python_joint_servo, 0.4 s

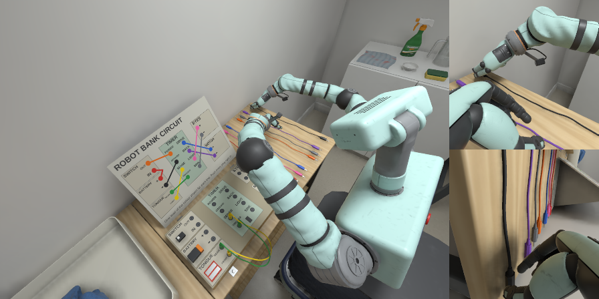R joints 80 66 -50 68 131 -55 -90, 750 -280 856, 73 3 -68, -5 100 0, 12, tips 13 22 104, 12 56 105, 5 37 62. L joints 142 28 -122 84 19 22 158, 531 -176 916, -48 -55 -68, -81 58 9, 12, tips 13 -22 104, 13 -56 105, 6 -37 62. Torso joints 103. Base. Camera 221 446 1568, 48 -43 -77, -74 -67 -9
right.servo_j([1.396, 1.144, -0.867, 1.182, 2.287, -0.954, -1.568])
right.gripper.move(0.012)
right.move_thumb(0.013, 0.022, 0.104)
right.move_index(0.012, 0.056, 0.105)
right.move_middle(0.005, 0.037, 0.062)
left.servo_j([2.475, 0.496, -2.133, 1.473, 0.324, 0.390, 2.753])
left.gripper.move(0.012)
left.move_thumb(0.013, -0.022, 0.104)
left.move_index(0.013, -0.056, 0.105)
left.move_middle(0.006, -0.037, 0.062)
torso.move(0.103)
base.move(0.000, 0.000, 0.000)

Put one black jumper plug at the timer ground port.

right.servo_j([1.384, 1.137, -0.863, 1.177, 2.282, -0.945, -1.581])
right.move_middle(0.005, 0.036, 0.062)
left.servo_j([2.475, 0.495, -2.133, 1.471, 0.324, 0.391, 2.753])
left.move_thumb(0.013, -0.022, 0.105)
left.move_middle(0.006, -0.037, 0.061)
